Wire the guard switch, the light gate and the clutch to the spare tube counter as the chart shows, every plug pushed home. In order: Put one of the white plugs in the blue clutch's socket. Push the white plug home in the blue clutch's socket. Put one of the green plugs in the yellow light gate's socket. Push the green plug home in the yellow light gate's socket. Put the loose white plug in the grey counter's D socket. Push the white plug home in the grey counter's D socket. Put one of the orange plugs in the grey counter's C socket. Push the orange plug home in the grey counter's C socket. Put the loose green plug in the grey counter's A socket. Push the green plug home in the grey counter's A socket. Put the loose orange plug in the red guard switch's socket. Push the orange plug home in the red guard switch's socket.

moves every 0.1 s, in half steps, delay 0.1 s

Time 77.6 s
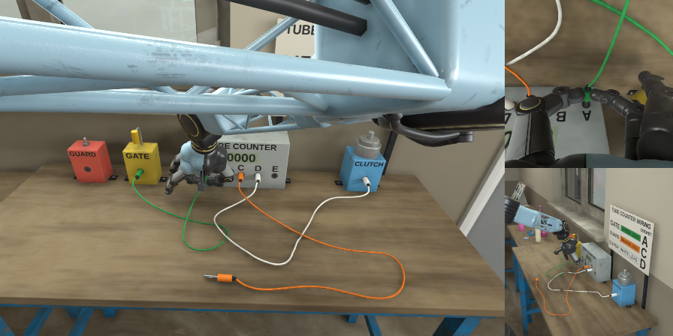C533 R470623420491591541400491496007t500481658i530594676m500512661r470594676e537511306

R499500511500496500500t500510494m500484491
Rt500512492m500481488r500501500
R500498500t500514491m500479486
Rt500515490m500476483
Rt500513492m500480487
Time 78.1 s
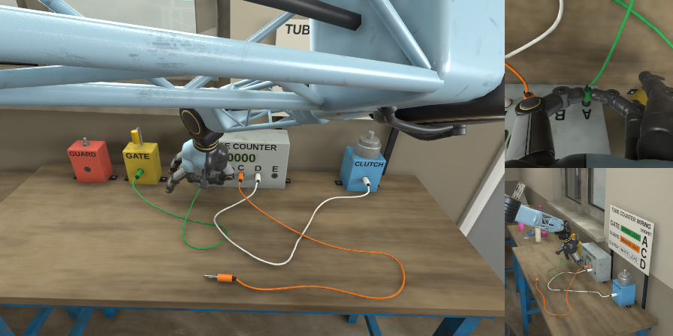C533 R470623422490591540401491494007t500481658i530594676m500512661r470595676e536510308

Rt500504498m500493497
Rt500499500m500500501
Rm500501500
Rt500499500
Rt500498500m500501499
Rt500496500i500502499m500504500r500502499
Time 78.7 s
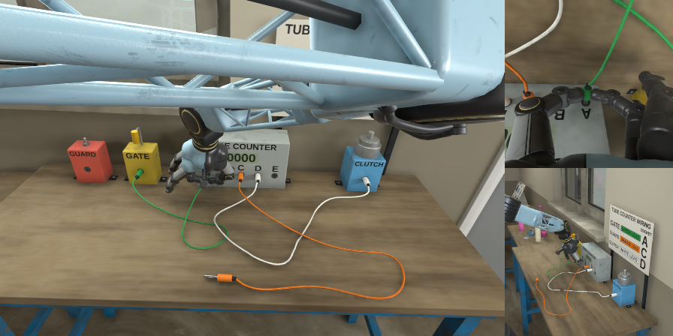C533 R470623422490591540401491494009t500480658i530594676m500513661r470595676e536510308

Rt500496500m500505500
Rt500498500i500510495m500505500r500509495
Rt500501500i500519490r500517490
Ri500520488r500520488
R499502488502496501500t500502500i500517488m500501499r500518488
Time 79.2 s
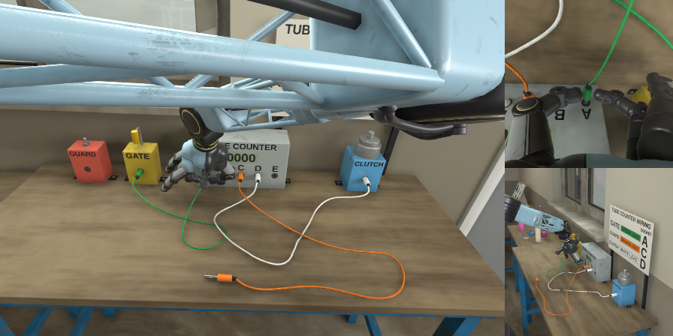C533 R470623422490591540401491494017t500478658i530609669m500518661r470608669e536510308

R497502479503492499500i500511491m500500499r500512491
R498506477503492499500i500507494r500507494
R499510484502494501500i500504497
Ri500502498r500502498
Ri500501499
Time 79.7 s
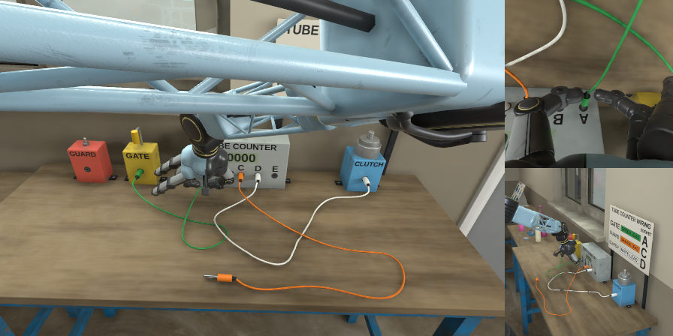C533 R469625418487590541401491489016t500479658i530624657m500519660r470624658e537510305

hold
hold
Rt500504500m500497500
R501500498t500505500m500495500
Rt500505500m500495500
Rt500501500m500495500
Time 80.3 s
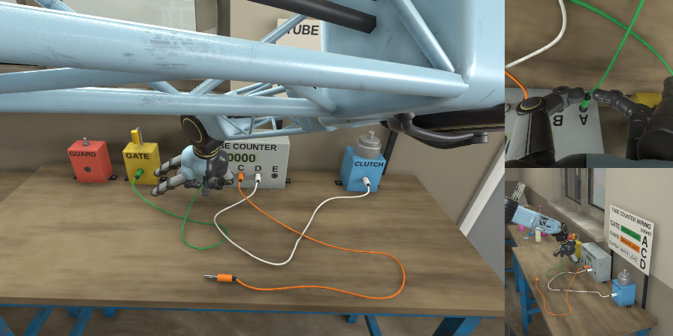C533 R469625417487590541401491489010t500482658i530624657m500516660r470624657e537510305

Rt500499500m500495500
Rt500499499m500494500
Rm500494500
Rt500500499m500494499
Rm500494499
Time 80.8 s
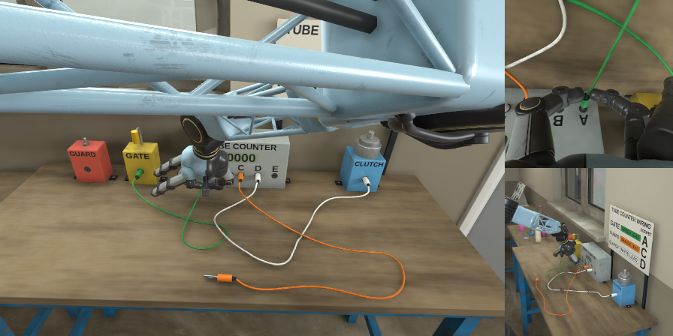C533 R469625417487590541401491489006t500480659i530624657m500510661r470624657e538510305

Rm500494499
R500500504t500505498i500500501m500495497r500499501
R499500511t500511495i500496504m500487491r500495505
R500500518t500517491i500493506m500478484r500493506
R499498524t500521487i500493506m500472478r500493506
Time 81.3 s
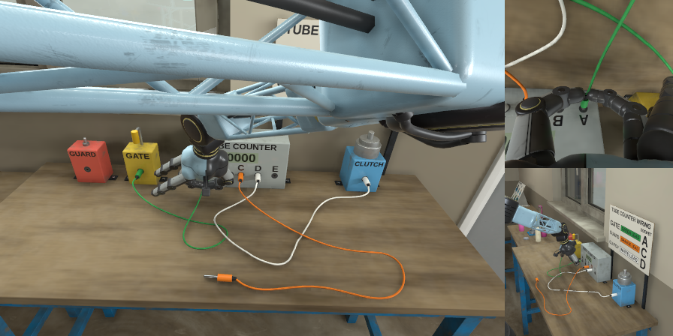C533 R469625418487590541401491489001t500482658i530622659m500507659r470622659e537510305

R499498524i500492506m500473480r500492506e492504516
R501498525i500492506r500492506e493502514
R501498530i500492506r500492506e492502516
R500496531i500492505r500492505e490498520
R500498527i500492505r500494504e492498516
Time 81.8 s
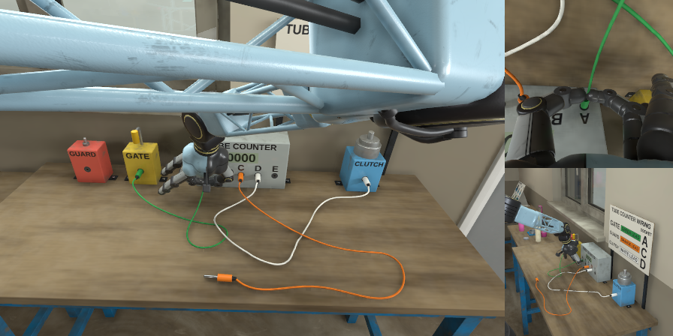C533 R469625422487590541401491489000t500484658i530611668m500506658r470610669e536511308

R501496521i500493504r500496503e494498513
Ri500493504r500495503
Rr500499501
Ri500496502r500501499
R500496513t500516490i500500499m500476484r500505497
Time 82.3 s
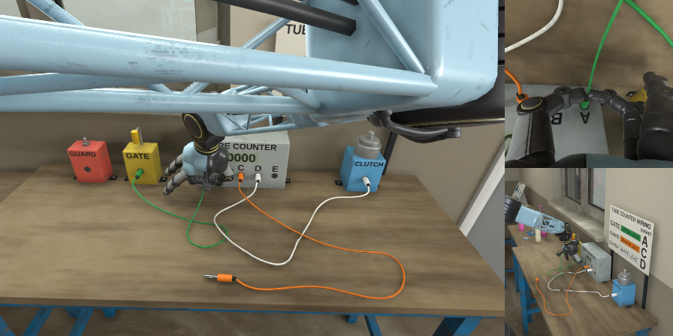C533 R469626423488590541401491490000t500484657i530600674m500506658r470605672e535511309

R502496505t500506496i500511493m500492493r500505496
R501496498t500494501i500518489m500511500r500515489
R501496489t500490500i500520487m500517502
R499494484t500489500i500515489m500518502
R500488482t500493500m500511502
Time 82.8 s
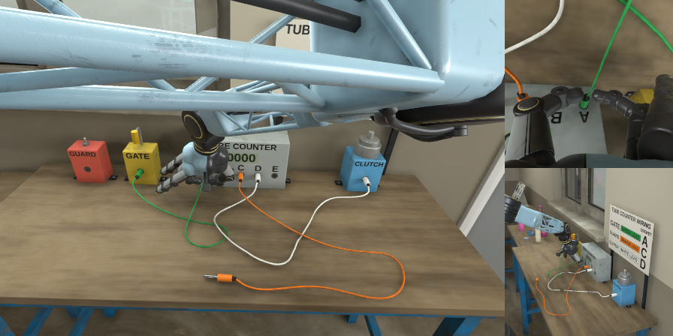C533 R469625421487590541401491489017t500477658i530619662m500518659r470614666e536511308

R500470478t500497500i500504496m500504500r500505496e511482481
R502446468t500500501m500499500r500505496e520462468
R507436448500492500500t500501500m500499500r500505496e527442453
R513446422500478500500i500504496r500505496e530434439
R521464406498464499500r500505496e530428428
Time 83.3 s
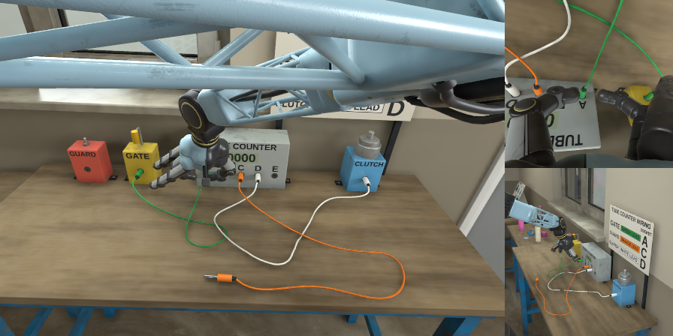C533 R470614412486590541401492485027t500474658i530621660m500524660r470619662e540503301

R527480398498456499500r500505495
R529492403499452502500
R527500417499454502500r500504496
R526500433499458502500
R523502438497460501500
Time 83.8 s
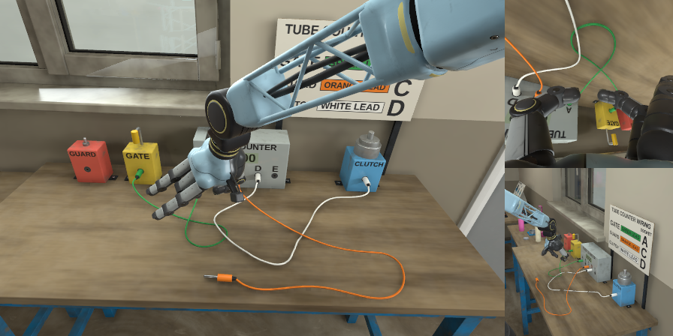C533 R476610389473590533414493450027t500474658i530621660m500524660r470621661e546485285

R524504441497458501500e514522438
R526506442497456501500e520572414
R528508438499454502500r500505496e516598403
R531512431499450502500e508608402
R533522418500444500500r500503497e501594411
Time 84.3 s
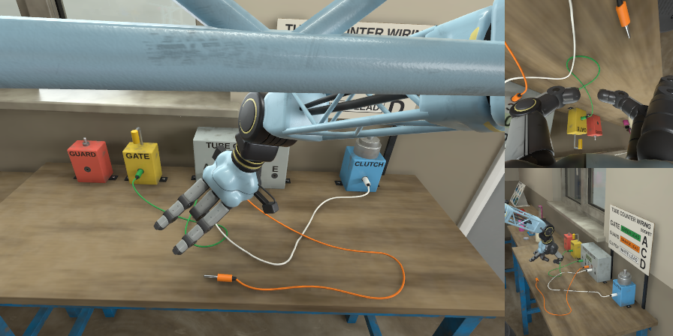C533 R483612373462590520439492421027t500474658i530621660m500524660r470623658e549493268

R537530409500442500500e497556432
R536540407498444499500e498526454
R529540423497456501500e498516472
R519532443497470501500e498512481
R510518469498484499500e499506493
